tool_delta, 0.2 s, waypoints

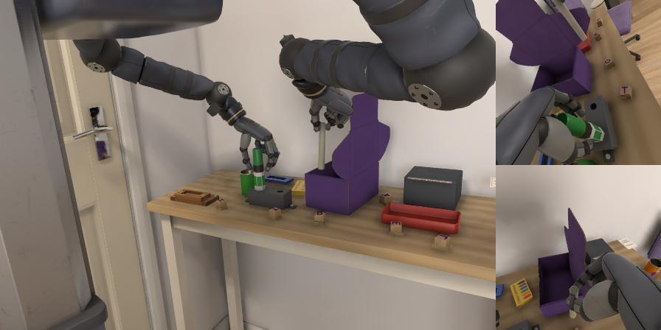R 162 156 863, -15 83 54, 96 0 27, 4, tips 16 34 125, 16 59 125, 7 45 63, -10 43 56, -22 42 51. L 9 280 1009, -1 100 0, -97 -1 26, 36, tips 15 -21 125, 24 -72 125, 7 -72 126, -10 -41 62, -22 -39 57. Base. Camera 389, -2 26 96, 100 7 0

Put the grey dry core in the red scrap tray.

R500500500500500500496t501508498i501494497m500500500r500500500l501499501 L501498501501501438501t500499500i500500500m500501500r500501504l501501503 B500500500
